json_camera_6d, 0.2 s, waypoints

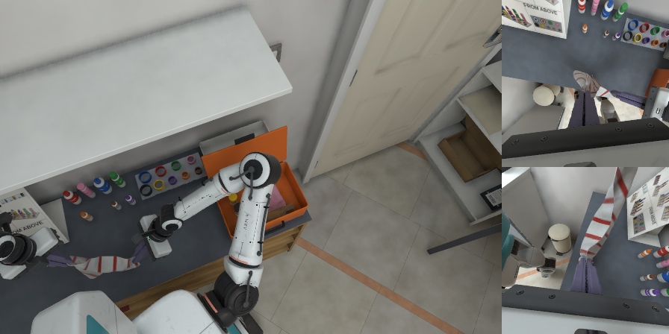R -370 295 1066, -58 60 56, -49 -80 36, 2. L -513 259 910, 6 39 92, 74 -64 23, 2. Base. Camera 1281, -1 -40 -91
{"right": {"position": [-0.370, 0.295, 1.066], "rotation": [-0.658, 0.064, -0.750, -0.486, -0.797, 0.358], "gripper": 0.002}, "left": {"position": [-0.513, 0.259, 0.910], "rotation": [-0.673, -0.664, 0.325, 0.737, -0.637, 0.226], "gripper": 0.002}, "base": [0.000, 0.000, 0.000]}

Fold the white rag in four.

{"right": {"position": [-0.353, 0.284, 1.057], "rotation": [-0.716, 0.100, -0.691, -0.468, -0.803, 0.369], "gripper": 0.003}, "left": {"position": [-0.511, 0.261, 0.913], "rotation": [-0.763, -0.567, 0.311, 0.642, -0.724, 0.252], "gripper": 0.003}, "base": [0.000, 0.000, 0.000]}
